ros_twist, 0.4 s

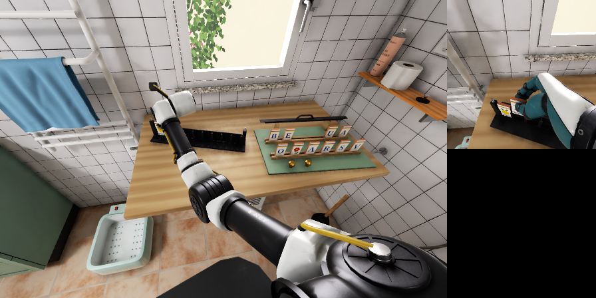R 753 -115 130, 40 45 -80, 80 -60 6, 2, tips 14 36 124, 23 54 125, 6 53 126, -10 43 56, -22 42 51. Base. Camera 91 -40 570, 62 -33 -72, -45 -89 2

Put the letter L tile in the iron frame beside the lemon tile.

twist: {linear: {x: -0.001, y: 0.002, z: -0.042}, angular: {x: 0.00, y: 0.00, z: 0.00}}
gripper: {position: 0.000}
thumb: {thumb_x: 0.000, thumb_y: 0.000, thumb_z: 0.000}
index: {index_x: 0.000, index_y: 0.000, index_z: 0.000}
middle: {middle_x: 0.000, middle_y: 0.000, middle_z: 0.000}
ring: {ring_x: 0.000, ring_y: 0.000, ring_z: 0.000}
little: {little_x: 0.000, little_y: 0.000, little_z: 0.000}
cmd_vel: {linear: {x: 0.000, y: 0.000}, angular: {z: 0.000}}
